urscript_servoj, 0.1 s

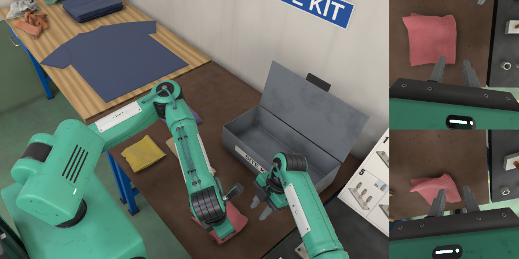R joints 93 43 -89 103 -69 95 -109, 518 -180 103, -30 11 -95, -19 -98 -6, 35. L joints 101 -5 -93 109 82 -90 104, 396 -154 106, 32 -1 -95, -18 -98 -5, 34. Torso joints 510. Base. Camera 43 -480 1012, 43 55 -71, 78 -63 -2
servoj([1.6218, 0.7563, -1.5558, 1.7946, -1.2073, 1.6650, -1.9010]) # right
rq_move(173) # right
servoj([1.7658, -0.0945, -1.6165, 1.9091, 1.4318, -1.5773, 1.8185]) # left
rq_move(176) # left
set_torso([0.510])
set_base([0.000, 0.000, 0.0000])

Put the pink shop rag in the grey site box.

servoj([1.6201, 0.7500, -1.5575, 1.7836, -1.2068, 1.6680, -1.9049]) # right
servoj([1.7631, -0.0910, -1.6182, 1.9051, 1.4309, -1.5744, 1.8118]) # left
set_base([0.026, 0.000, -0.0003])
